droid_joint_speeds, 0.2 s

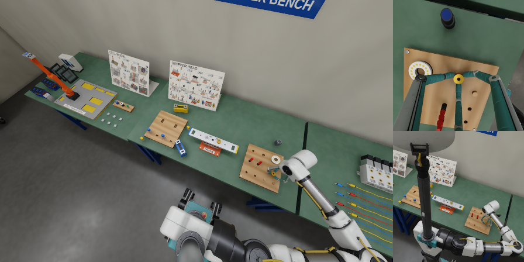R joints 81 73 -79 125 85 -91 -109, 487 -342 34, 0 1 -100, -95 31 0, 25, tips 0 -18 200, 17 10 200, -16 10 200. Torso joints 288. Base. Camera 112 17 974, 43 20 -88, 41 -91 -1

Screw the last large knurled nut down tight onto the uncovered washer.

[0.00, 0.00, 0.00, 0.00, 0.00, 0.00, 0.00, 0.94, 0.000, 0.007, -0.008, -0.023, -0.013, -0.008, 0.020, -0.016, -0.008, 0.000, 0.000, 0.000, 0.00]
